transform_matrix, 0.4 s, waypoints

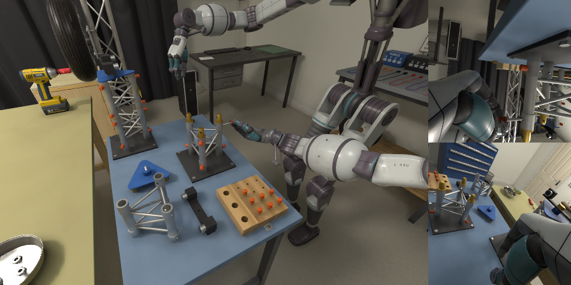R 601 -440 974, 0 0 -100, 71 71 0, 11, tips 21 36 154, 23 80 154, 9 54 93. L 460 -106 857, 74 -31 59, -3 87 50, 0, tips 22 -44 153, 24 -73 155, 9 -56 79. Base. Camera 797 528 1283, -29 -75 -60, -93 36 -1
right matrix: -0.706 0.708 0.003 0.601 0.708 0.706 -0.001 -0.440 -0.003 0.001 -1.000 0.974; gripper: 0.011; thumb: 0.021 0.036 0.154; index: 0.023 0.080 0.154; middle: 0.009 0.054 0.093
left matrix: 0.668 -0.034 0.744 0.460 0.391 0.866 -0.311 -0.106 -0.633 0.499 0.592 0.857; gripper: 0.000; thumb: 0.022 -0.044 0.153; index: 0.024 -0.073 0.155; middle: 0.009 -0.056 0.079
base: 0.000 0.000 0.000

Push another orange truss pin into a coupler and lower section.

right matrix: -0.706 0.708 0.003 0.601 0.708 0.706 -0.001 -0.441 -0.003 0.001 -1.000 0.974; thumb: 0.022 0.036 0.154
left matrix: 0.668 -0.035 0.744 0.465 0.391 0.866 -0.311 -0.107 -0.633 0.498 0.592 0.859; thumb: 0.023 -0.053 0.150; index: 0.026 -0.064 0.152
